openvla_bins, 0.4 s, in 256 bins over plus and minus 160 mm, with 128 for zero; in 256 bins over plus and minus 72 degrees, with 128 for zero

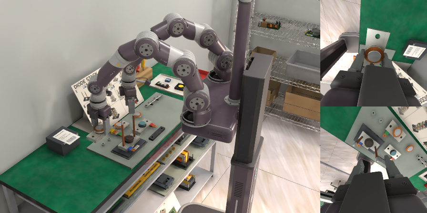R -143 2 1965, 0 83 56, -27 -54 80, 63. L -255 96 1791, 1 83 56, -84 -29 45, 51. Base. Camera 1324, 0 -83 -55

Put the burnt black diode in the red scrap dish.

122 171 141 128 124 125 170 126 130 124 128 128 128 112 128 128 128
